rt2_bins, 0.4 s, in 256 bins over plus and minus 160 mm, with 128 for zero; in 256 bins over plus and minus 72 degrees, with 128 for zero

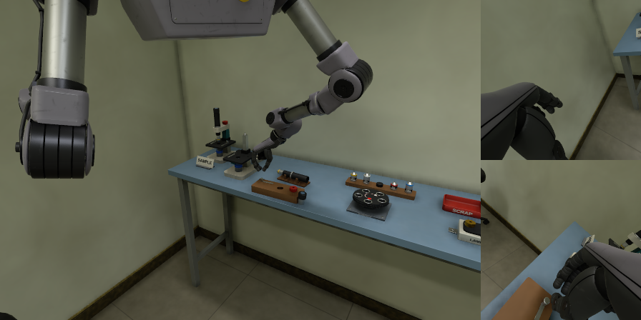R 225 -342 88, 1 0 -100, 89 45 1, 6, tips 16 39 121, 22 61 124, 5 61 123, -11 40 64, -27 38 58. L 331 300 256, 0 -1 -100, -99 14 -1, 96, tips 15 12 123, 26 -105 124, 5 -106 125, -16 -106 122, -40 -102 103. Base. Camera -614 328 561, 77 -52 -37, -57 -82 -4

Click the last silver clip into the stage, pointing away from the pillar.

0 129 128 112 127 128 128 193 128 128 128 128 128 128 128 128 128 128 128 127 128 128 128 128 128 128 128 128 128 0 128 128 128 128 128 128 128 128 128 128 128 128 128 128 128 128 128 128
